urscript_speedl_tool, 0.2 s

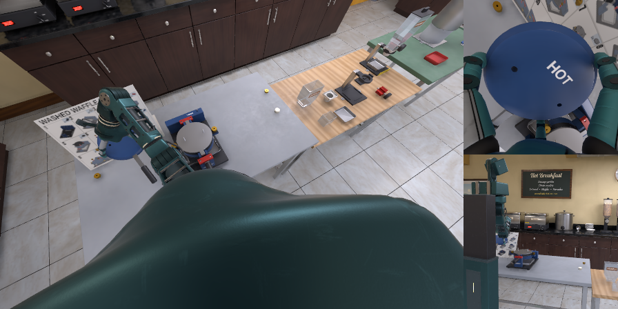R -470 576 345, -30 94 17, 55 2 84, 148, tips 0 -94 146, 81 47 147, -81 47 146. Base. Camera 795, 0 90 43, 100 0 0

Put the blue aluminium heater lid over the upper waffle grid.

speedl(in_tool([0.162, 0.089, -0.072, -0.18, 0.60, -0.72]), a=5)
rq_move(0)
set_thumb([0.000, 0.000, 0.000])
set_index([0.000, 0.000, 0.000])
set_middle([0.000, 0.000, 0.000])
set_base([0.000, 0.000, 0.00])
